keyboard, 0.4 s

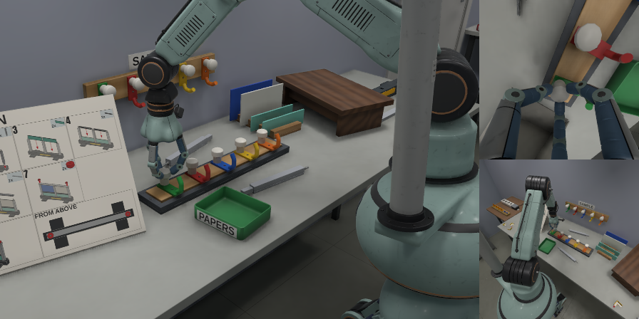R -161 588 1045, 1 100 0, 64 0 -76, 24, tips 0 -20 146, 19 10 146, -16 11 145. Base. Camera 662, 2 47 88, 100 -4 0

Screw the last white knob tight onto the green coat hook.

> i1 e49 x14
